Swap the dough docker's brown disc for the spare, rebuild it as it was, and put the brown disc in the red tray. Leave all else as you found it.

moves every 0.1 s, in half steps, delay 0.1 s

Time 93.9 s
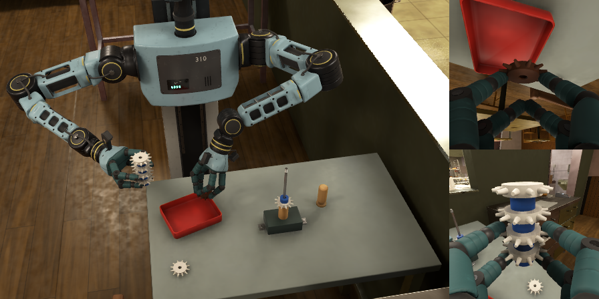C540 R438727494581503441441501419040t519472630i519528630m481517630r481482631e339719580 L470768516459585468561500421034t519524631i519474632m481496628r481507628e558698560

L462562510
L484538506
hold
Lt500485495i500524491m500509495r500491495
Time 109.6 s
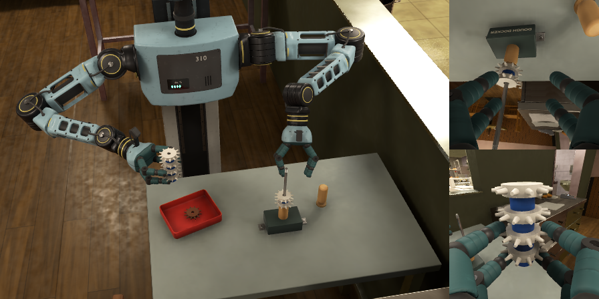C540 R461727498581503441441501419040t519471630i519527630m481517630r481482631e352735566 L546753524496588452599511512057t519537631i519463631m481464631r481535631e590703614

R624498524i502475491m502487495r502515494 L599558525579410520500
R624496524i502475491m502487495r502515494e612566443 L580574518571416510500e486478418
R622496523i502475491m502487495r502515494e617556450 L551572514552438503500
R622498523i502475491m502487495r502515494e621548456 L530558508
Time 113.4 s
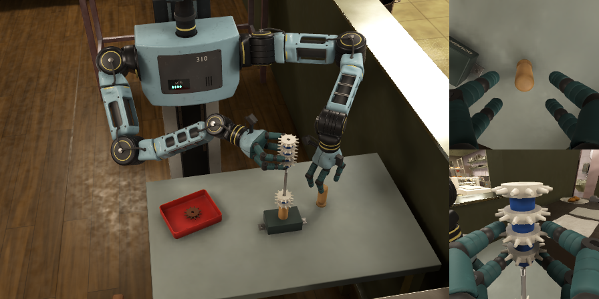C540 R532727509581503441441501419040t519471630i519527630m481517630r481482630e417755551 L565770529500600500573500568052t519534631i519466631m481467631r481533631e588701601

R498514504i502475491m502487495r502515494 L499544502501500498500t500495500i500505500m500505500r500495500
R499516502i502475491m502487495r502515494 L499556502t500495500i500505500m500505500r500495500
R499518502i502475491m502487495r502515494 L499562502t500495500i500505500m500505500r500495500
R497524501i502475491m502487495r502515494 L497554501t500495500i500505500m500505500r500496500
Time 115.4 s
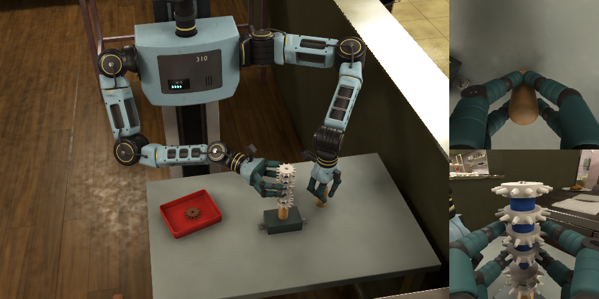C540 R532755509581503441441501419040t519471630i519527630m481517630r481482630e415765565 L565784529500600500573500568000t519506632i519492632m481487631r481518631e587704598

R497508501t499517495i502475491m502487495r503515494 Lt500488493i500518490m500520491r500481493
Ri502475491m502487495r503515494 Lt499486492i500521488m500521489r500480491
Ri502475491m502487495r503515494 Lt499488494i500518491m500514493r500487494
Ri502475491m502486495r503515494 Lt499490495i500515492m500510495r500491496
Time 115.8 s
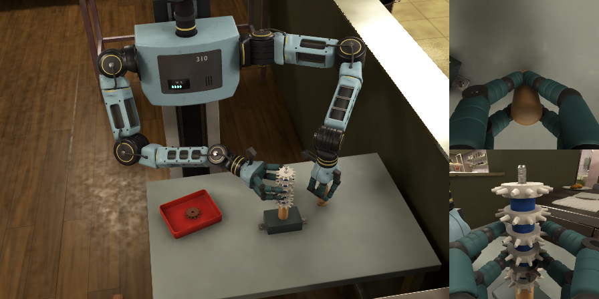C540 R532757509581503441441501419040t518472630i519528630m481517630r481482630e415765565 L565784529500600500573500568000t519504630i519493631m481495629r481510629e587704598

Ri502475492m502486496r503515495
Rt500511498i501483496m501491497r502510497 L499494502
Rt500502499i500496499m500498499r500502499 L499484502
R496498503t500498500i500501500m500501500r500498500 L498466499
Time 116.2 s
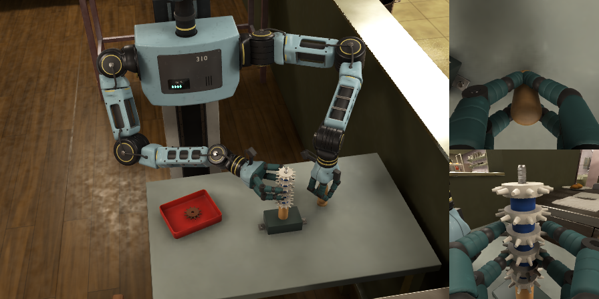C540 R532757509581503441441501419042t519471630i519529630m481518631r481482631e415765565 L565783529500600500573500568000t519504630i519493631m481495629r481510629e587704598

Rt500497500i500503500m500504500r500496500 L491442496
R493498505t500494500i500505500m500509500r500491500 L482418491
R488498507t500485501i500515500m500526500r500475500 L468392483
R480498515t500483500i500515500m500529499r500471499 L455370474500502500500t499489495i500517491m500512494r500489495e488460474
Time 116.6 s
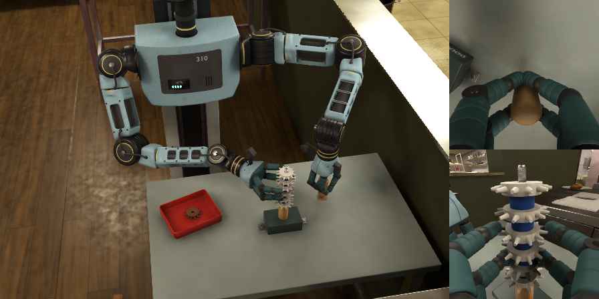C540 R531757509581503441441501419056t519463630i519535631m481527631r481474631e415766565 L563772528500600500573500568000t519504630i519493631m481495629r481510629e587701599

R468498525t500492500i500507500m500517499r500479499 L445352467t499488494i500519490m500514493r500487494e481446462
R455498534499500497500t500502500m500505500r500494500 L440344464t499486493i500521488m500516491r500485493
R436496545i500498501m500498501r500502501 L436340463500502500500
R426490553497500496500t500504501r500504501 L432340461m500516491
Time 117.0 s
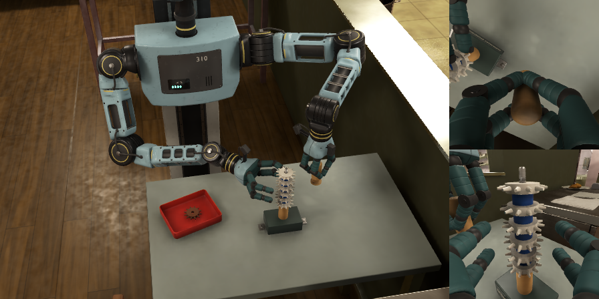C540 R525757514581503441441501419069t519457631i519542631m481543631r481456631e408768568 L554748522500600500574500568000t519504630i519493631m481495629r481509629e584693593

R422474556i500499500 L429340459
R427462554496500498500t500501500m500499500e429502515 L423350456500502500500
R438458546496500498500 L419378452
R449460537 L417414451500502500500
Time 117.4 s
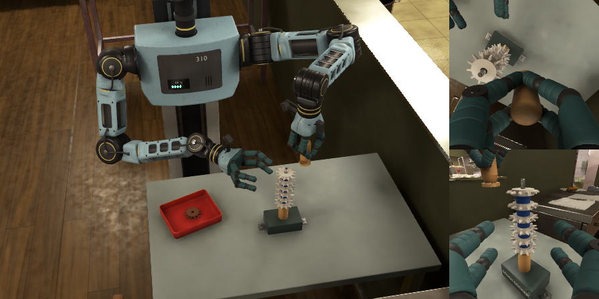C540 R514752522581501441441500419066t519459631i519541631m481541631r481458631e397769572 L543724515500600500574500567000t519504630i519493631m481495629r481509629e575683583

R462470528 L430462457500502500500
R475478519 L447498468
R488488512 L470522483
L486528493t499489495i500517491m500512494r500489495
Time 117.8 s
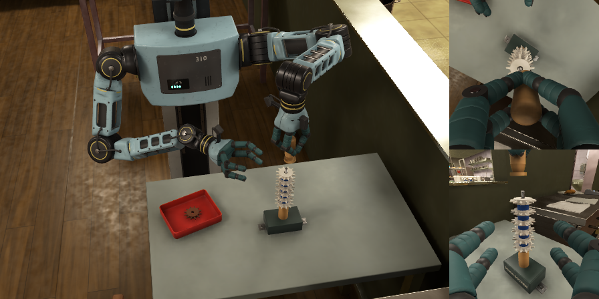C540 R509748526581501441441500419066t519459631i519541631m481541631r481458631e392769573 L533720509500600500575499566000t519504630i519493631m481495629r481509629e568680575

L496522500t499490495i500515492m500510495r500491496
hold
Lt499490495
hold
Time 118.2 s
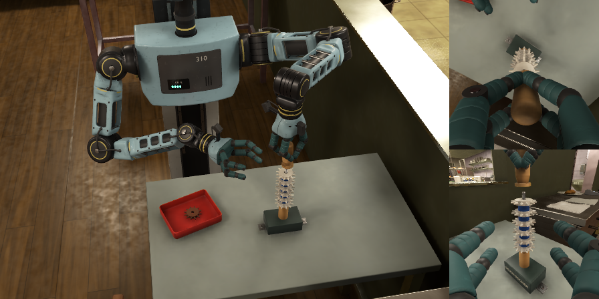C540 R509748526581501441441500419066t519459631i519541631m481541631r481458631e392769573 L533723509500600500575500566000t519504630i519493631m481495629r481510629e569681575

hold
L497504501
L495512502
L495518502
L496520503
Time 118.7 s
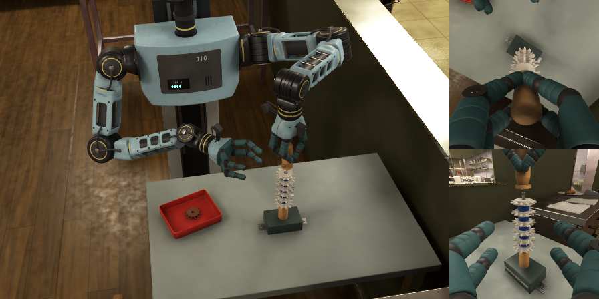C540 R509748526581501441441500419066t519459631i519541631m481541631r481458631e392769573 L532725508500600500575500566000t519504630i519493631m481495629r481510629e569681575

L499520502
L499518502500508500500
L500512500500550500500e499504497
L499506502500598500500e501506498
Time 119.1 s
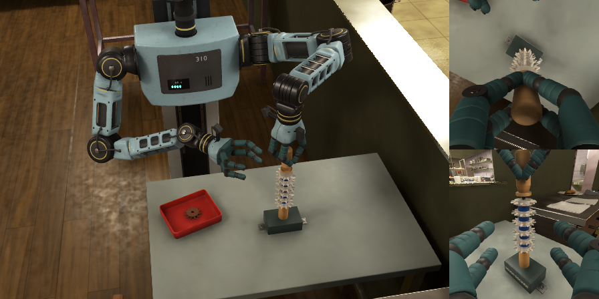C540 R509748526581501441441500419066t519459631i519541631m481541631r481458631e392769573 L532728508500600500579500561000t519504630i519493631m481495629r481510629e569683575

L499500502500636500500
L499498502500654500500t499489495i500517491m500513494r500489495
L499498502500660500500t499487493i500520489m500515492r500487493
L499498502500662500500t499486493i500522488m500516491r500485492
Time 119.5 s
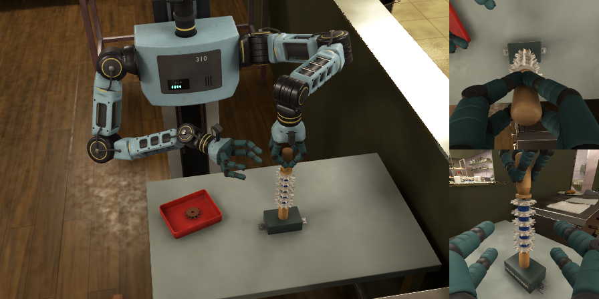C540 R509748526581501441441500419066t519459631i519541631m481541631r481458631e392769573 L532729508500600500599500487000t519504630i519493631m481495629r481510629e570684574

L500498500500662500500m500516491e500510496
L500498500498662499500
L498498499498662499500
L498498499498662499500
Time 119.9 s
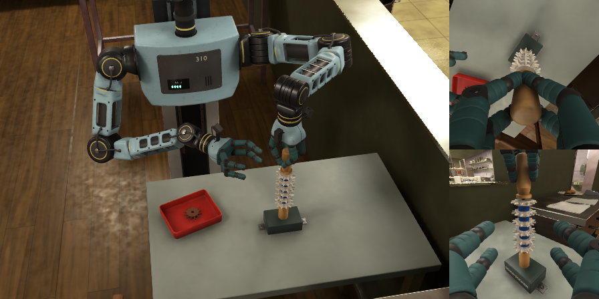C540 R509748526581501441441500419066t519459631i519541631m481541631r481458631e392769573 L533729509500600500552500414000t520503630i519493631m481496629r481509628e570686574

L498498499500662500500
L498498499500662500500r500486493
L496498498500662500500e501508498
L496498498499662502500
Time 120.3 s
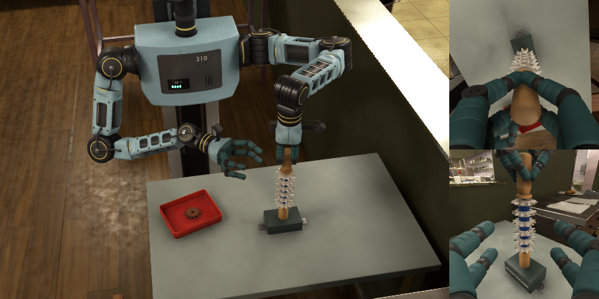C540 R509748526581501441441500419066t519459631i519541631m481541631r481458631e392769573 L533729509500600500465501406000t520503630i519493631m481496629r481508628e570689573

L496498498499662502500m500516491
L496498500499662502500
L494498499500662500500
L494498499500662500500e500504500
